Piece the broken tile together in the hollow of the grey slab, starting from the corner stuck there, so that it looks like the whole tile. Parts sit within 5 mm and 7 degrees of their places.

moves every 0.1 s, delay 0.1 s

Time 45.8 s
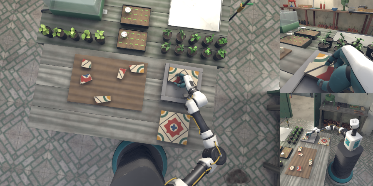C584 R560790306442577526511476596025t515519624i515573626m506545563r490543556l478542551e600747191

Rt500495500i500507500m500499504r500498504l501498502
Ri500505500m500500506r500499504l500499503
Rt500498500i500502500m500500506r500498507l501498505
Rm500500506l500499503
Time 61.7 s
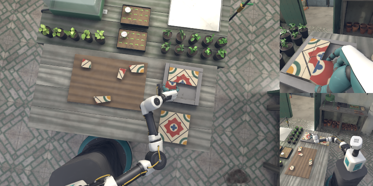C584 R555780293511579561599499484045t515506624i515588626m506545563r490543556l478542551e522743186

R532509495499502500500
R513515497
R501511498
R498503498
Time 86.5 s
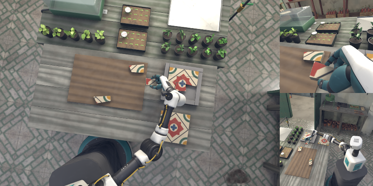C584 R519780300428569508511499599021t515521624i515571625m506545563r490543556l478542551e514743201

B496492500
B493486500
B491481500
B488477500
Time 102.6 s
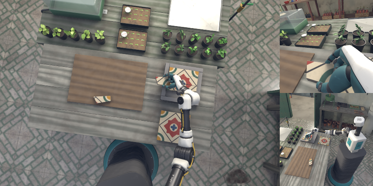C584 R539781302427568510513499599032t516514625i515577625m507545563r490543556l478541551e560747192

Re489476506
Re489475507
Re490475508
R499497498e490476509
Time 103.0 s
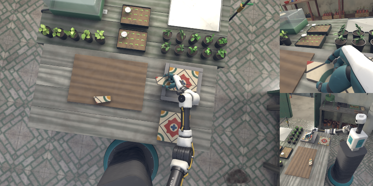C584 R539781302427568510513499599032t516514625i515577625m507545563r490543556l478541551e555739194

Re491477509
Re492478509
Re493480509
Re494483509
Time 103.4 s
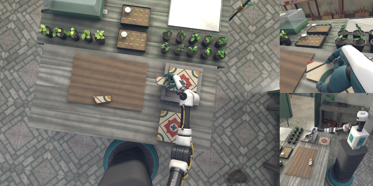C584 R539781302427568511513499599032t516514625i515577625m507545563r490543556l478541551e551728197

R499496498e495486508
R499496498e497489506
hold
hold
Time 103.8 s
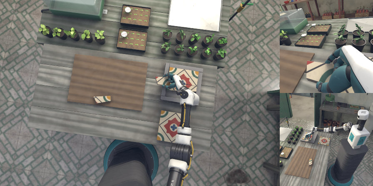C584 R539781302428568511513499599032t516514625i515577625m507545563r490543556l478541551e550724199

hold
hold
hold
R509496493
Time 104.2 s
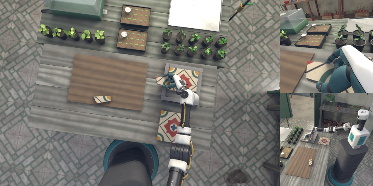C584 R539781302428568511513499599032t516514625i515577625m507545563r490543556l478541551e549724199

R519496487500501499500
R532496479500501498500
R541495474499501497500
R548495471499501497500
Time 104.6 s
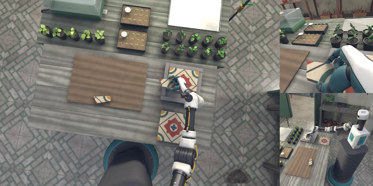C584 R551781296430570511514499599032t516514625i515577625m507545563r490543556l478541551e559726192

R550495470499501497500
R551496469500502497500
R550496470500502497500
R545500472499501495500
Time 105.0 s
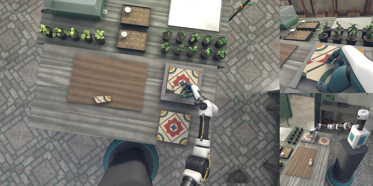C584 R572780284433573512517499599032t516514625i515577625m507545563r490543556l478541551e573722182

R536503477499501494500
R520509486499501494500
R507511494499500494500
R498507498
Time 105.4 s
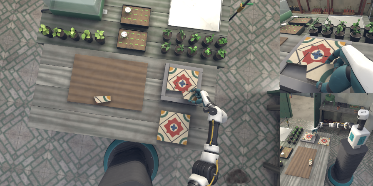C584 R583785278439579512518499598032t516514625i515577625m507545563r490543556l478541551e576720179

R498501499499500498500
hold
hold
hold
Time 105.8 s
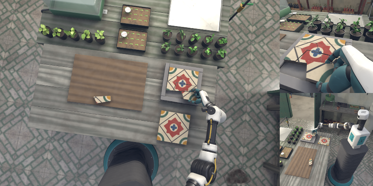C584 R583786278440580511518500598032t516514625i515577625m507545563r490543556l478541551e575720180

R498497498
hold
R498499498500500499500
R497501499
R497503499501500499500
R498502501
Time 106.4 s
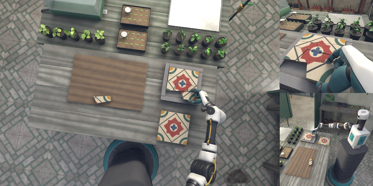C584 R582787278441580511518500598032t516514625i515577625m507545563r490543556l478541551e575721180

R499501501501500499500
R498500500505500499500
R498501497510500498500
R499501496512500498500
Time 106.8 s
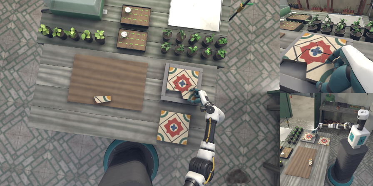C584 R582789279442580515517495598032t516514625i515577625m507545563r490543556l478541551e574722180

R499500496511500498500t502515498i501486498
R498499497507500499500t500505500i500495500
R498498497t500499500i500501500
Rt499497500i500503500
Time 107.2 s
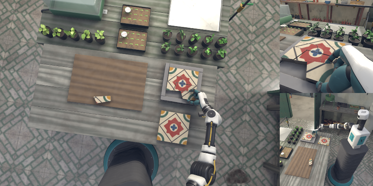C584 R582790279444579524517482597032t516514625i515578625m507545563r490543556l478541551e576723177

Rt500495500i501504500
Rt499493500i500506500m500499505r500498504l500500503
Rt499493500m500499506r500499504l500499503
Rt498494499m500500506r500498507l501498506
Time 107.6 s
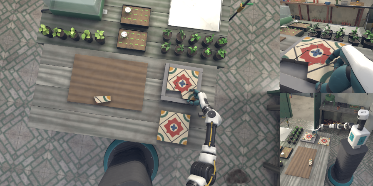C584 R582790279444579525517482597039t517510625i515584625m507544565r490542558l478541553e576722177

Rm500500506
Rt497496499m500500505r500500503l500500503
Rr500500502l500500502
Rt497498500m500500502r500500502l500500502
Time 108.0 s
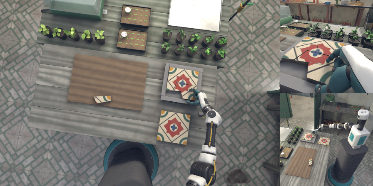C584 R582790279444579525517482597043t516507624i515586625m507544573r490541564l478540558e576722177

hold
Rt497499500r500500501
R498493499499500500500r500500501
R498485499497500502500t496499500
R498476499493496503500t499500500
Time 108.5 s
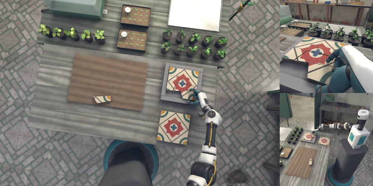C584 R582788279443579523517484597043t513506624i515586625m507544574r490540566l479539559e577722176

R497474496488490504500t501502500
R495478492488483500500t502503500i500498500
R491486487494477493500t502509500i501491500m500500499r500500499l500500499
R489493483500472488500t501504500i500496500m499500500r499500500l501500500
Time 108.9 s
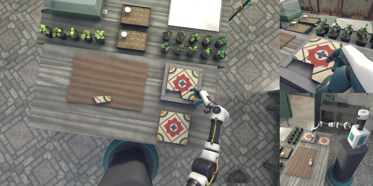C584 R581780275441581500496497600038t514510624i515583625m507544574r490540566l478539559e575717184

R490495481503470487500t501511500i501490500m500500498r500500498l500500499
R490495480505470487500t500498500i499503500m500500501r500500501l500500501
R491495480506470488500i500504500
R492496480507470489500r500500501
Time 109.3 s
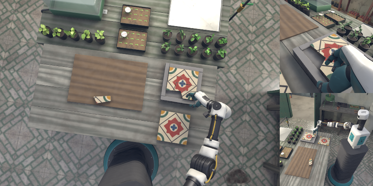C584 R578780268461591484455496589034t515513624i515581626m506544574r490540566l478539560e574716186

R492496481508470490500
R492497480508470491500i500501500
R494496480508471492500
R495496483508475494500
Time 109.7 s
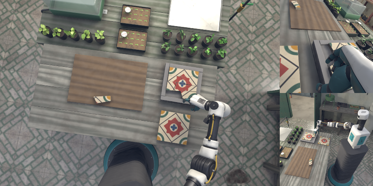C584 R576780261480597483422495563037t515511624i515583625m506544574r490540566l478539560e575716185

R496497486507480495500
R497497491504487497500
R498497495
hold
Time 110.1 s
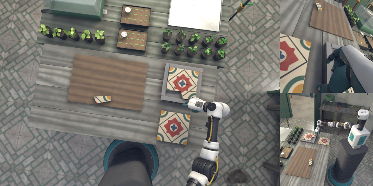C584 R576779257488598486411496546037t515511624i515583625m506544574r490540566l478539560e576717183

hold
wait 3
R498498498
hold
hold
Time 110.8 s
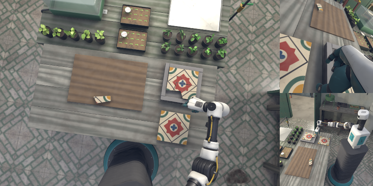C584 R576779257488598486411496546037t515511624i515583625m506544574r490540566l478539560e576717183

hold
B500501504
B502502515
R498498499 B504504531
R497498500 B505506546
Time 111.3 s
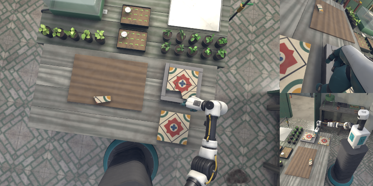C584 R572779260488598486410495543037t515511624i515583625m506544574r490540566l478539560e575717185

B506509559
B508510568
B508510572
B508510573
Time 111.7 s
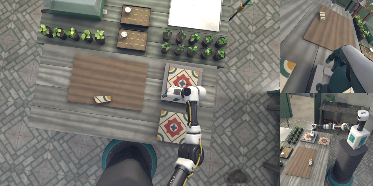C584 R536779278492598483403496524037t515511624i515583625m506544574r490540566l478539560e554717206

B508510568
B507509559
B505507546
B503504531
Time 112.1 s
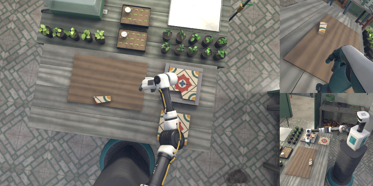C584 R504779288495598482400496507037t515511624i515583625m506544574r490540566l478539560e534717219

B502502515
B501501511
B503502520
B506503536
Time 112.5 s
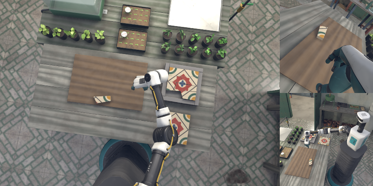C584 R495779289495598482400495502037t515511624i515583625m506544574r490540566l478539560e527717223

B508504550
B510505563
B511506570
B512506572
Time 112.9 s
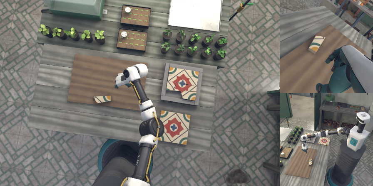C584 R462779293498598481401496485037t515511624i515583625m506544574r490540566l478539560e506717233

B511506571
B510506566
B509505556
B507504542
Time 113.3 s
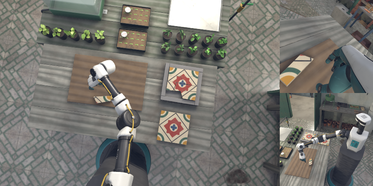C584 R425779291502598481406496466037t515511624i515583625m506544574r490540566l478539560e479717240

B504502527
hold
hold
hold
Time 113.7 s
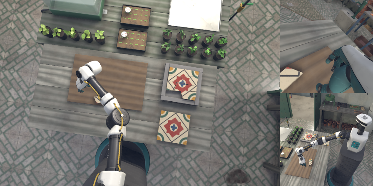C584 R416779289503598482408496462037t515511624i515583625m506544574r490540566l478539560e473717241

hold
hold
hold
hold
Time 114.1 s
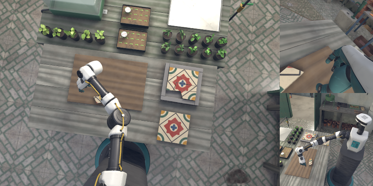C584 R416779289503598482408496462037t515511624i515583625m506544574r490540566l478539560e473717241

hold
R501498497500499500500
R503499494502493501500
R505500491505486502500
R508501487508478504500
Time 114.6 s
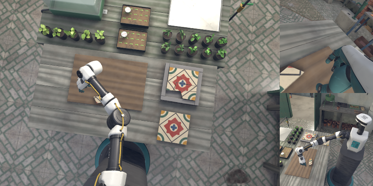C584 R417780288503599484410496456037t515511624i515583625m506544574r490540566l478539560e473717241

R510501485509473505500
R511502484508470507500
R512502484507469508500
R512502484507469508500
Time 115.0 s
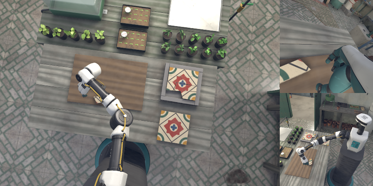C584 R420781284500600495429497429037t515511624i515583625m506544574r490540566l478539560e476718240

R512502484506470509500
R512503485505470510500
R512503485504470510500
R512503486503470510500
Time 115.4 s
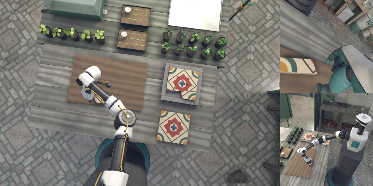C584 R425783278486599502471498404037t515511624i515583625m506544574r490540566l478539560e482718240

R511503487501471510500
R508503489500477508500
R505504492500484505500
R503502495500492502500
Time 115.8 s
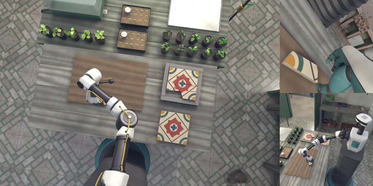C584 R428785273474596497507498400037t515511624i515583625m506544574r490540566l478539560e482719239

R501500498500497501500
hold
hold
R500498498
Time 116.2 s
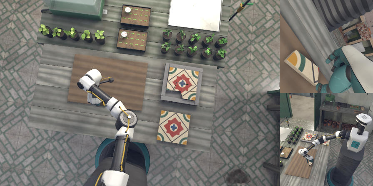C584 R428786272472596495512498401037t515511624i515583625m506544574r490540566l478539560e482720238

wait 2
R508504500
R517511501
R521516502
R517517501500501499500
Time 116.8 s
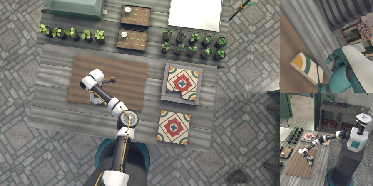C584 R433790273472596495512498401037t515511624i515583625m506544574r490540566l478539560e484720238

R510516500
R504514499
R500507498
hold
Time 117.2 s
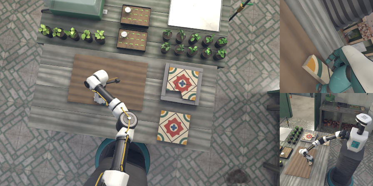C584 R436796274473596495511498401037t515511624i515583625m506544574r490540566l478539560e482722237

R500498499
Rt500506500i500495500
hold
Ri500495500
Rt500504500i500495500
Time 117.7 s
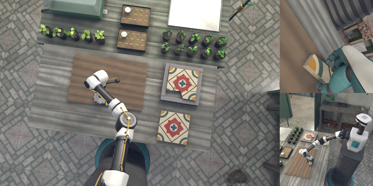C584 R436796274473596495511498401031t515515624i515579626m506544574r490540566l478539560e481723236

Ri500495500
Rt500503500i500495500
Rt500503500i500499500
Rt500504500
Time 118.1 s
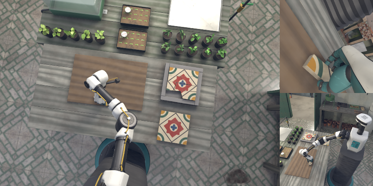C584 R436796274473596495511498401025t515519624i515574626m506544574r490540566l478539560e481723236

Rt500500501i500501500
Rt500505499i500492498m500500499r500500499l501500499
Rt501512498i501484497m500500497r500500497l501500497
Rt501518496i502480496
R500498498m500500497r500500497l501500497
Rt501520496i502481496m500500497r500500497l500500498
Rm500500497r500500497l500500498
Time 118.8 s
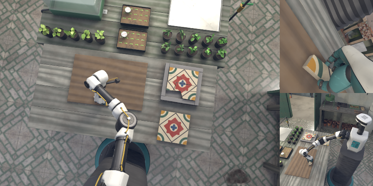C584 R436796274473596495511498401022t515520624i515571625m506544571r490540563l479539557e482723236

Rm500500497r500500497l500500498
hold
Rt502520495i503482495m500500497r500501497l500501498
hold
Rm500500497l500501498
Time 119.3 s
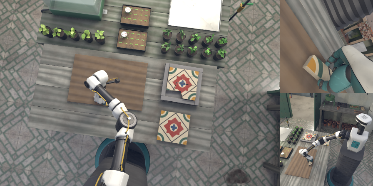C584 R436796274473596495511498401022t515520624i515571625m506544566r490541558l479540553e482723236

Rt501519495m500500497r500501498l500501498
R499498499
hold
Rm500501499r499502499
hold
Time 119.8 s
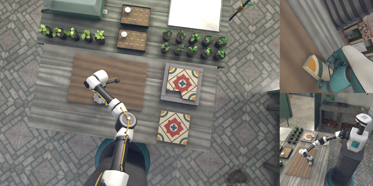C584 R436796274473596495511498401022t515520624i515571625m506545563r490543556l478541551e481723236

hold
R500489498
R500478499
R501468499
R501463499
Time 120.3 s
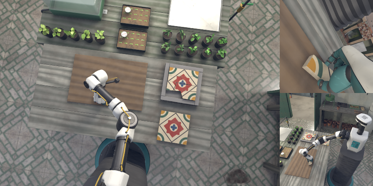C584 R436791274473596495511498401023t515520624i516571625m506545562r490543556l478541551e486718239

R501468498
R500476498
R500487498
hold
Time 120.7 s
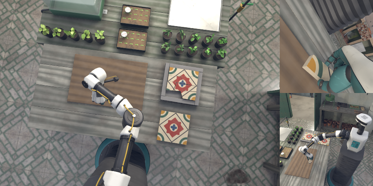C584 R436780274474596496511498401023t515520624i516571625m506545562r490543556l478541551e491710242

hold
hold
hold
hold
B500500494
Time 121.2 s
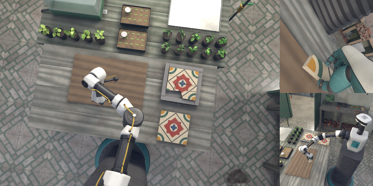C584 R436780274473596495511498401023t515520624i516571625m506545562r490543556l478541551e491710242

B500500482
B501500469
B501500457
B501501446
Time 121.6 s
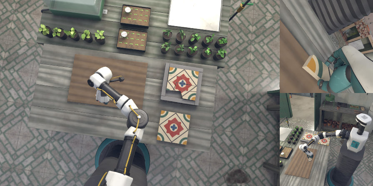C584 R448780275473596497503498400023t515520624i516571625m506545562r490543556l478541551e499710239

B501501437
B502500430
B502500425
B502501420
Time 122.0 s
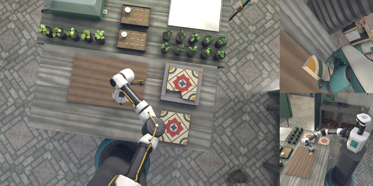C584 R477780273473596503483498401023t515520624i516571625m506545562r490543556l478541551e520710228

B501501420
B501500423
R499497498 B501500427
B502500432
